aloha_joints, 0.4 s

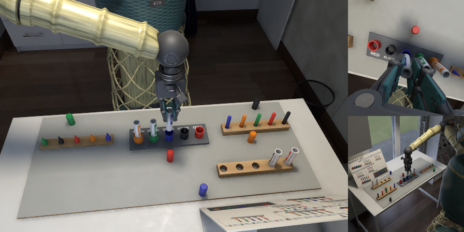R joints 113 37 62 117 101 70 -95, 640 -91 152, 0 0 -100, -20 -98 1, 17. Torso joints 660. Camera 1170 -268 781, -61 22 -76, 32 95 2
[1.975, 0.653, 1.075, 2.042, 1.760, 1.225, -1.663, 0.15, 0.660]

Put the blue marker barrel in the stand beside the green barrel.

[1.959, 0.649, 1.063, 2.042, 1.738, 1.209, -1.656, 0.09, 0.660]
